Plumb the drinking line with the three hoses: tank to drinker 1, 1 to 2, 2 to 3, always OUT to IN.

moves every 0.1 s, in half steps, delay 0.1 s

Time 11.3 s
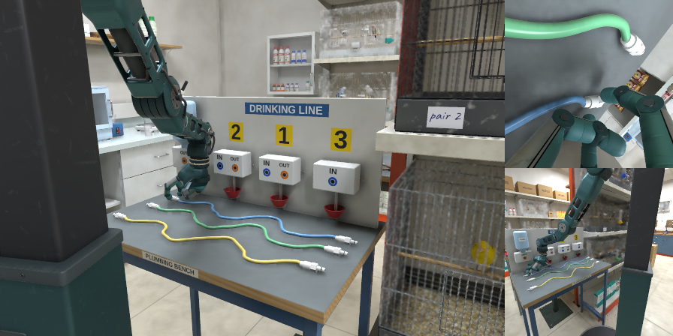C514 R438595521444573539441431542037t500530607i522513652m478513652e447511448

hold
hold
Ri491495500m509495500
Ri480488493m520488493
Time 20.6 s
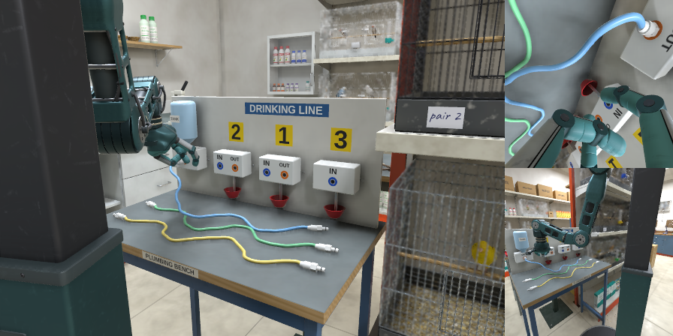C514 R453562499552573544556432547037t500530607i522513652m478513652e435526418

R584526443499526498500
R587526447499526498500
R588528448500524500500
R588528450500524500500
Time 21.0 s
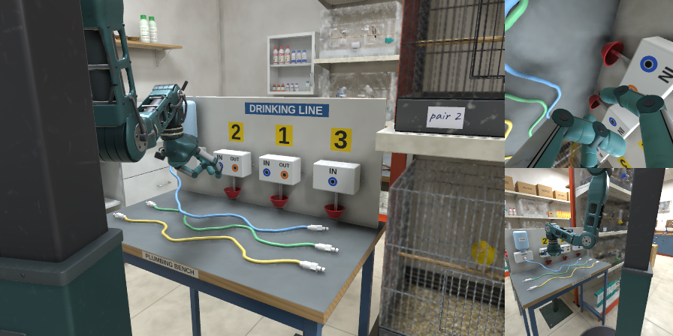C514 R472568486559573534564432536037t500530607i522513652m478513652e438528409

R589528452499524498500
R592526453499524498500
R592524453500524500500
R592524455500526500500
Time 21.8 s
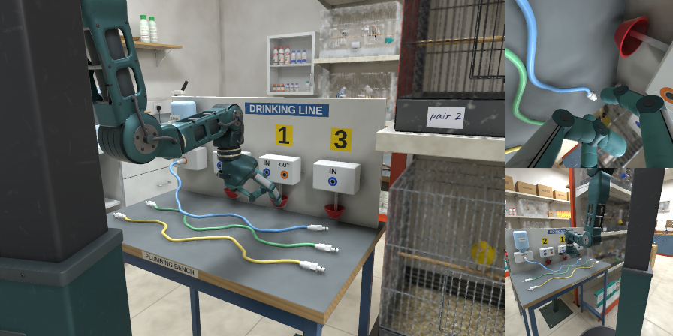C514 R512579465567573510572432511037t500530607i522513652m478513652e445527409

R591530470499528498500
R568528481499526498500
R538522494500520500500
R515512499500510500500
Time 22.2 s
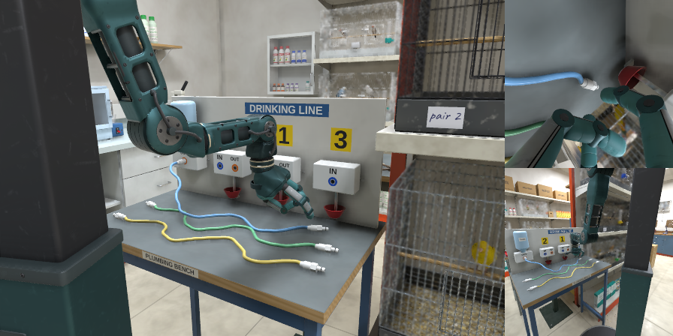C514 R531586458568573497573432496037t500530607i522513652m478513652e455524415

hold
R498500501500500500500
hold
hold
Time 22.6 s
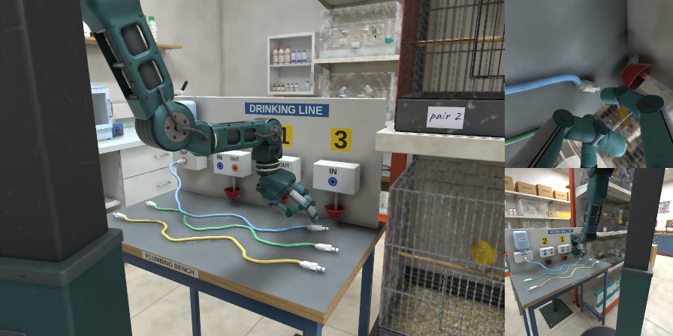C514 R533588458568573493573432493037t500530607i522513652m478513652e458523417

R505514509
R510528515
R507536512
R501536504
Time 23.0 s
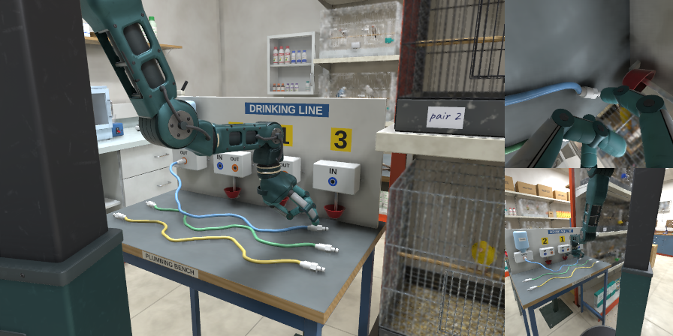C514 R534591459568573493573432493037t500530607i522513652m478513652e460522419

R500524500
hold
R499500498
hold
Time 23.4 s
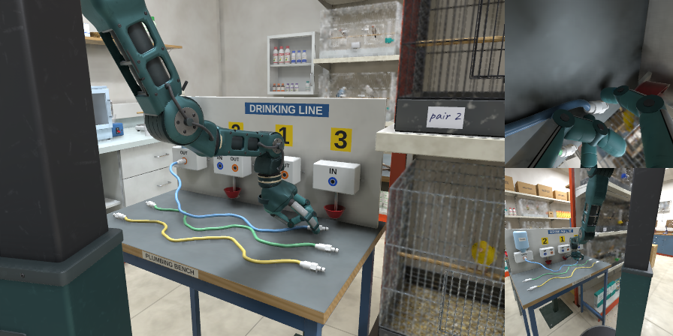C514 R534596460568573493573432493037t500530607i522513652m478513652e461521421

Ri491495500m509495500
Ri480488493m520489493
Ri479488492m520488492
Ri478487487m521488488
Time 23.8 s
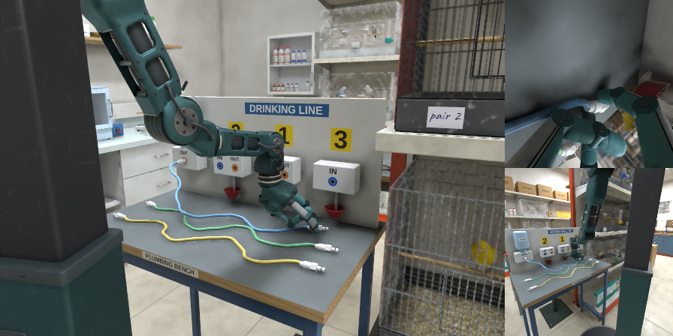C514 R534595460568573494573432493027t500530607i515509652m485509651e461521420

Ri476486484m522487486
Ri477486483m522487485
hold
hold
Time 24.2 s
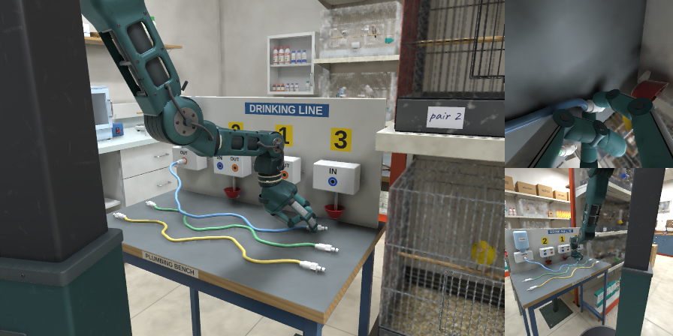C514 R534595460568573494572431493023t500530607i513507651m487507651e461521420

Ri478487484
hold
hold
R493482494498492501500
R484462491498484501500
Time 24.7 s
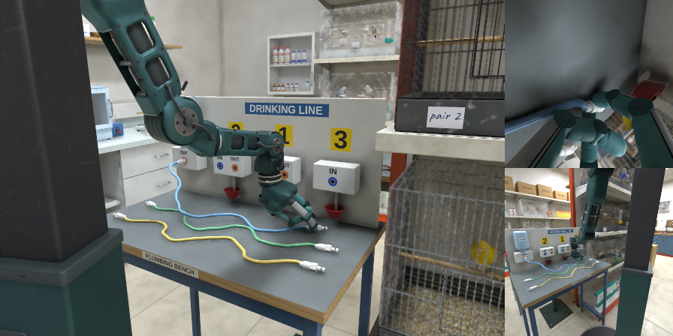C514 R534595460568573494573432493023t500530607i512507651m487507651e461521420

R471456496500474500500
R456464503500468500500
R450472510500464500500
R451478516500464500500
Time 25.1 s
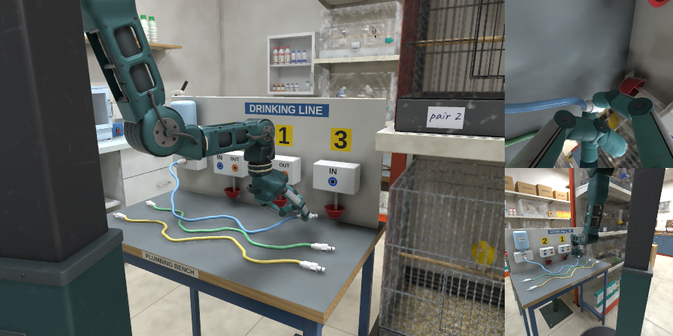C514 R527587460568573508573432509023t500530607i512507651m487507651e453525414

R449480519500464500500
R450478521500464500500
R452476520499464498500
R450474521501462497500
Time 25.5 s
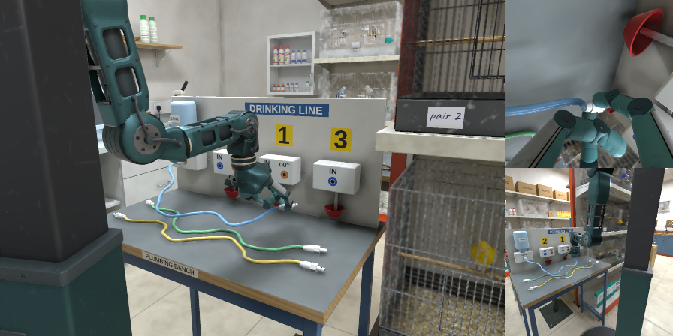C514 R516582465563573526567432528023t500530607i512507651m487507651e446527408

R451472522500464500500
R453472524500464500500
R456472525500464500500
R458470526500464500500
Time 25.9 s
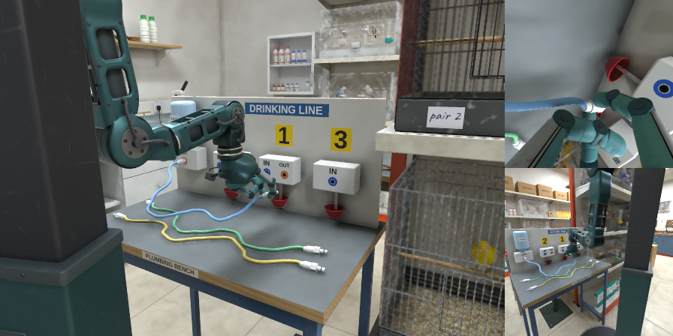C514 R505576470554573543557431546023t500530607i512507651m487507651e441528404

R467470531500464500500
R479474535500464500500
R496482536500472500500
R507492530501482502500
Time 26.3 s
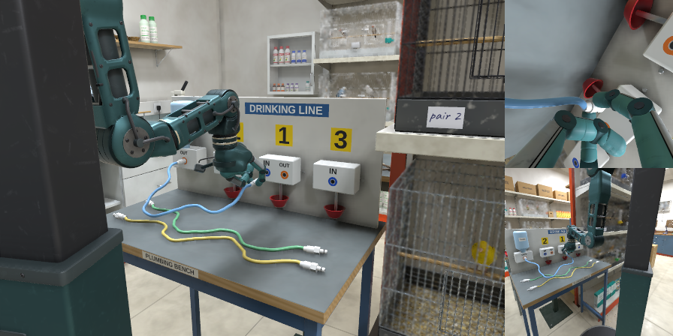C514 R498570477541572555542431559023t500530607i512507651m487507651e441528404

R508498516
R504500505500498500500
hold
hold
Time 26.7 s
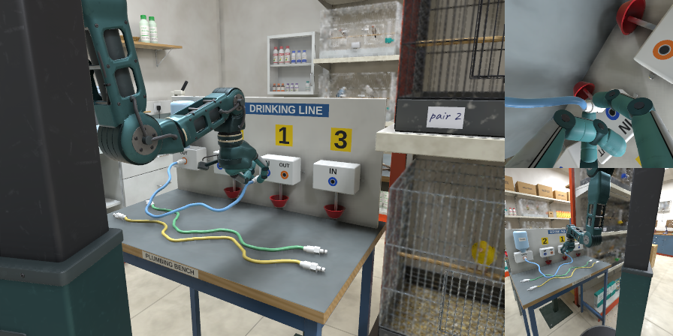C514 R499569481537573558539431561023t500530607i512507651m487507651e444527408

hold
hold
hold
hold
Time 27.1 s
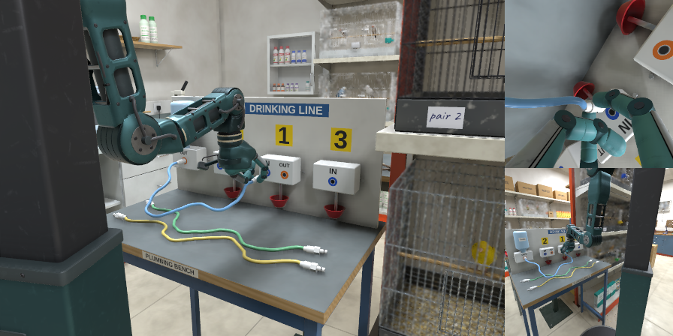C514 R499569481538573558539431561023t500530607i512507651m487507651e444527408

R506490498
R512482498
R511486502
R508494505
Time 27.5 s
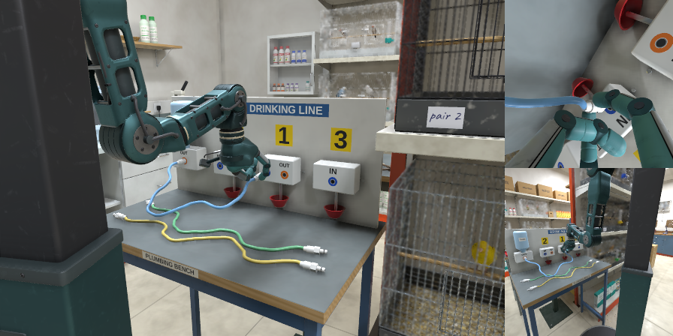C514 R501567480538572558539431561023t500530607i512507651m487507651e444527408

R506500504
R504500505
R505498507
R505498509
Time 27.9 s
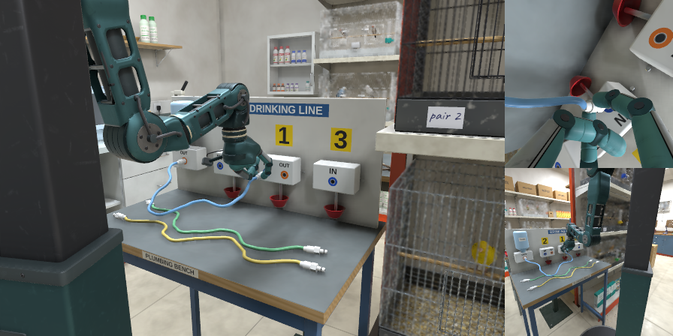C514 R502567481538573558539431561023t500530607i512507651m487507651e446527409

R507498512
R509498514
R508498510
hold
